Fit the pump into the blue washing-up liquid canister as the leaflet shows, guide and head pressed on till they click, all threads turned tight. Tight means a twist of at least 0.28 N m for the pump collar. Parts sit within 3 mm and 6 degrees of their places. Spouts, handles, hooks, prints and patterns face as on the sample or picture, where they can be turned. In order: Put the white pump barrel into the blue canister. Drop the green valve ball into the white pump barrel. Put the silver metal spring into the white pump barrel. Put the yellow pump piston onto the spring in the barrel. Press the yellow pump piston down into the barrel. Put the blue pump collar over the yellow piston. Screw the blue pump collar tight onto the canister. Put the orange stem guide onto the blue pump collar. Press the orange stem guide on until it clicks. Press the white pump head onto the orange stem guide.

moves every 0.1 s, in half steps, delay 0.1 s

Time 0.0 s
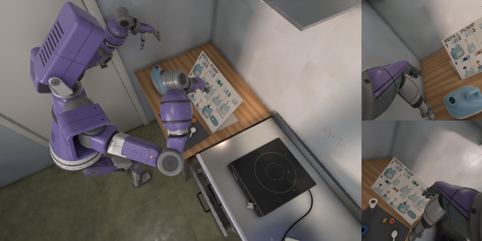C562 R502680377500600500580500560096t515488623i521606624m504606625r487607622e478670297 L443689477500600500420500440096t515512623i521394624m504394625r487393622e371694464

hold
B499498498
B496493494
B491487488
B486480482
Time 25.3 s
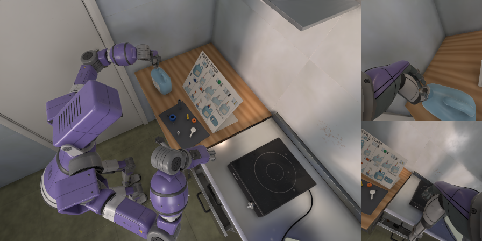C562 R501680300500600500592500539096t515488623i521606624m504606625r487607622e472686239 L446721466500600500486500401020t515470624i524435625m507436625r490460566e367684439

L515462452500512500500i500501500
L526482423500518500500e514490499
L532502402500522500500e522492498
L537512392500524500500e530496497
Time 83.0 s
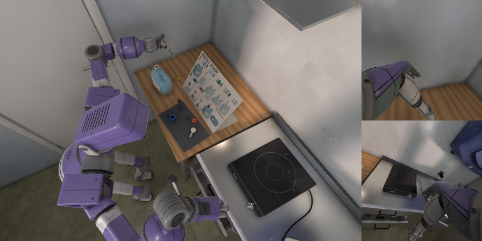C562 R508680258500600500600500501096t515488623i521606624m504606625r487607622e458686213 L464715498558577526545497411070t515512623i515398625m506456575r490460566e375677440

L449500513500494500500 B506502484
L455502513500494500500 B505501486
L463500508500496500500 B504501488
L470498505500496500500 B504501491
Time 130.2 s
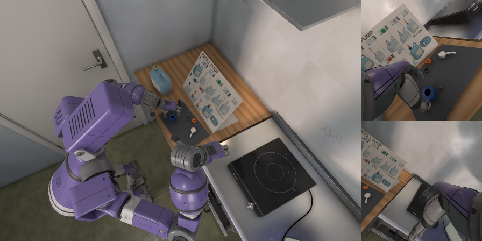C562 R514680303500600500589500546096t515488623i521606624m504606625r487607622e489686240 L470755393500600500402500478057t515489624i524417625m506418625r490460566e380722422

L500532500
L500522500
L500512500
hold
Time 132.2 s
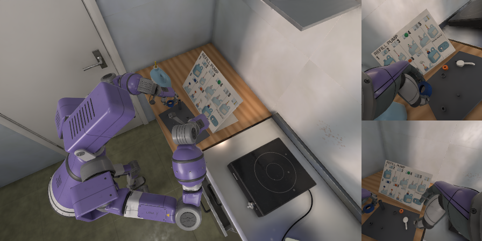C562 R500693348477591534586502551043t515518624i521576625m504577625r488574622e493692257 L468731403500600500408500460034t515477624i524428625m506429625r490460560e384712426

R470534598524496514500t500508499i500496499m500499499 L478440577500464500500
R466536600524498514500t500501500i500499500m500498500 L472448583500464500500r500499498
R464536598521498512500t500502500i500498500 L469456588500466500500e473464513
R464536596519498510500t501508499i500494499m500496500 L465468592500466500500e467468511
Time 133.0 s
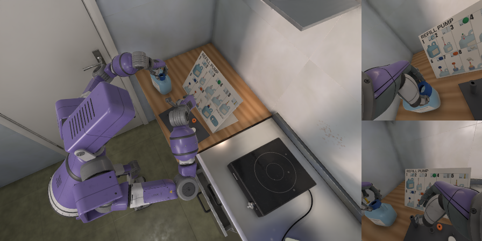C562 R487706387461573556583502555029t516526623i521569625m504571625r488573622e489709282 L457713435500600500436500423034t515477624i524428625m506429625r490458556e376700430

R461540594515498509500 L460482597500466500500
R460542597515498509500 L463484590500468500500
R461540594515500509500 L469488574502474502500
R462542596515500509500e449532570 L477490553502480502500
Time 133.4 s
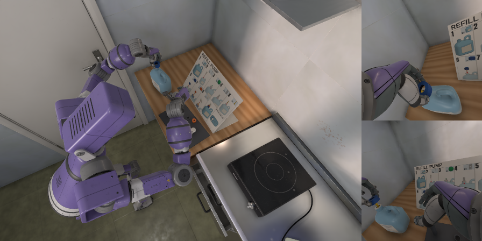C562 R477715410455563563582502558036t515522625i521572626m504572625r488573622e483716296 L448709458500600499460499408034t515477624i524428625m506429625r490457556e372697431

R461540594515500507500e452516565 L487494531502488500500
R465538586513498507500e466494556 L495498515
R473530569511500505500e478480544
R483522550509500505500e485482534 L500500498
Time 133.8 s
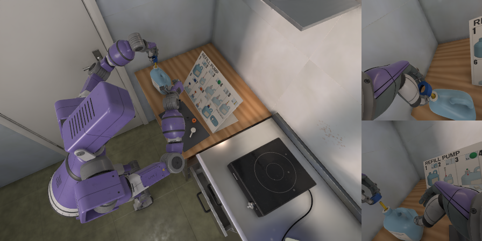C562 R469723429450554568581500559036t515522625i521572626m504572625r488573622e474718309 L445707466500600500469500405034t515477624i524428625m506429625r490457556e372696431

R489514531e490486521 L500500498
R497506514e497492510
Re498498504
hold
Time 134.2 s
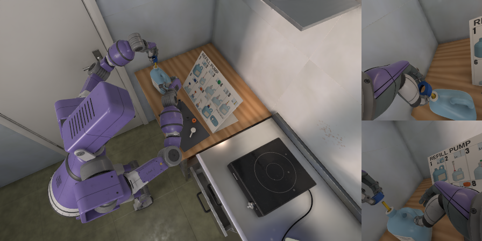C562 R466726437449550570581500559036t515522625i521572626m504572625r488573622e472715314 L445707466500600500469500405034t515477624i524428625m506429625r490457556e372696431

hold
R498502500e502496500 L502508500
R496504504e502490502 L502518500
R495506509e501488506 L502532500
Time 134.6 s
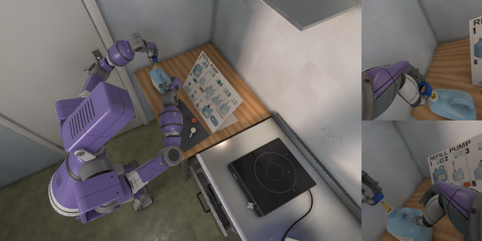C562 R466726437449550570581500559036t515522625i521572626m504572625r488573622e472715314 L445708466500600500469500405034t515477624i524428625m506429625r490457556e372697431

R493508513e497488510 L504542502
R489510515502498500500e495490513 L502544502
R488514519e492490517 L500542502
R486514520e488490519 L496536500
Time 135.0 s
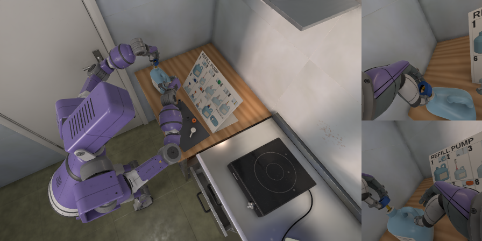C562 R465728439449550570581500559036t515522625i521572626m504572625r488573622e471713316 L445714466500600500469500405034t515477624i524428625m506429625r490457556e370699431

R486512520e488488519 L496530500
R488512517e488488517 L498526500
R491512515500498500500e489490515 L498526500
R495506511e495488511 L500520500
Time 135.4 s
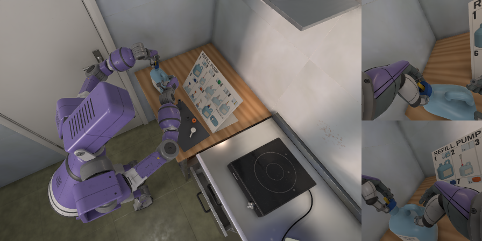C562 R462731443449550570580499559036t515522625i521572626m504572625r488573622e469711320 L445722466500600500469500405034t515477624i524428625m506429625r490457556e367700430

R497504506e499490508 L500516500
L500510500
L500510502
hold
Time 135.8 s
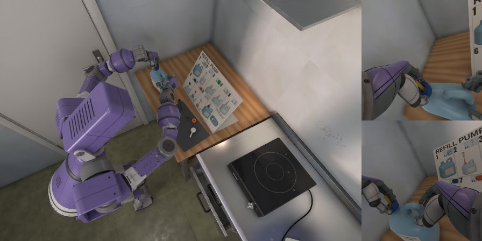C562 R461732444448550569580499560036t515522625i521572626m504572625r488573622e468709321 L445725466500600500469501405034t515478624i524429625m506429624r490457556e366701430

R500502502
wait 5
Lm500507499
hold
hold
Rt500506500i500494500m500495500r500495500 L500510502498518502500t501474492i499513496m500510497
L500510502498542502500t502473492m500511497
Ri500494500m500495500r500495500 L500510500498568500500t502472492i499513497
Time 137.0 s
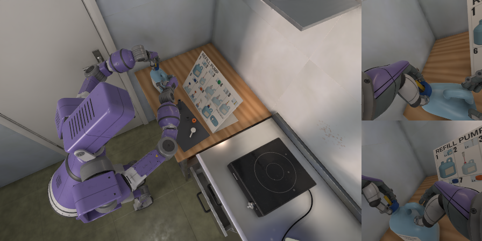C562 R461732445448550569580499560033t515523625i521571626m504571625r488572622e468709321 L445725466500600500465500406034t515478624i524429625m506429624r490457556e365701430

Rt500503499i500498499m500499500r500497500 L500510500498588500500i498513497
Rt500510497i500494498m500498499 L500510500498596500500
Rt500502500i500498500m500499500 L500510500500598500500e486490499
Rt500506499i500496500m500498500r500495500 L500512502500600500500e508500501
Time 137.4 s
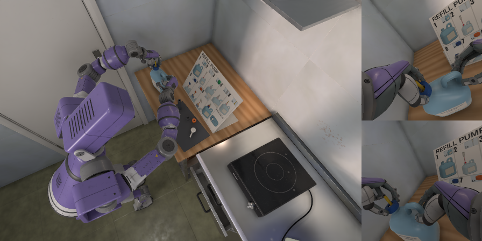C562 R461732445448550569580499560020t515530623i521564625m504567625r488566622e468709321 L445725466500600500421500439033t515477624i524429625m506429624r490457556e357698429

R500500502t501508498i500494499m500497500 L500510502500600500500
Rt500496501i500502500m500499500r500501500 L500510502498598500500
Rt499493501 L500512500498598502500
Rt499492502i500503501 L500510500500584502500
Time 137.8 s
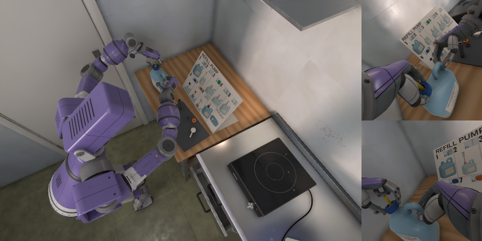C562 R461732445448550569580499560014t516534623i521563625m504564625r488562622e468709322 L445725466500600500400500494033t515477624i524429625m506429624r490457556e363699430

Rt500497501 L500510498500562502500
Ri500499500 L500510498500534500500
Rt500501500i500499500
hold
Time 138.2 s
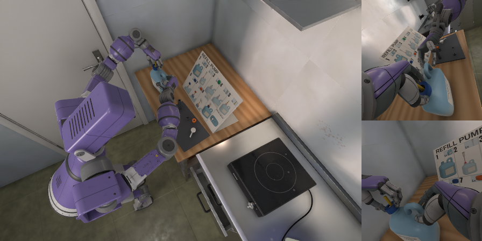C562 R461732445448550569580499560023t515527625i521566626m504565625r488566622e468709322 L445725466501600500411501546033t515477624i524429625m506429624r490457556e377698430

L500510500
Lt502480495i499510498m500509498
L500508500t501493499i499503500m500503500
L500506500t500501500i500499500m500499500
L500504500t500501500i500499500m500499500
L500504500500498502500t500501500i500498500m500498500
